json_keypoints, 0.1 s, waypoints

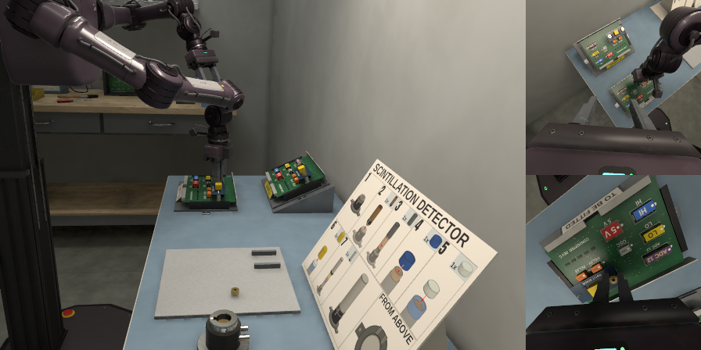R 483 21 865, 0 0 -100, 44 90 0, 14. L 469 211 1139, 38 -33 -87, -65 -76 0, 60. Base. Camera 439 -1280 1321, 14 94 -32, 99 -13 4
{"right": {"points": [483.5, 21.4, 985.0, 475.8, 6.1, 865.1, 490.8, 36.5, 865.0]}, "left": {"points": [423.5, 250.1, 1242.8, 443.1, 180.7, 1138.9, 494.9, 241.1, 1138.9]}, "base": [0.0, 0.0, 0.000]}

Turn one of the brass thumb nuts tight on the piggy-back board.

{"right": {"points": [482.5, 20.3, 985.4, 489.9, 1.3, 865.4, 476.3, 39.9, 865.4]}, "left": {"points": [423.4, 250.4, 1242.8, 443.0, 181.1, 1138.9, 494.9, 241.5, 1138.9]}, "base": [0.1, 0.5, 0.000]}
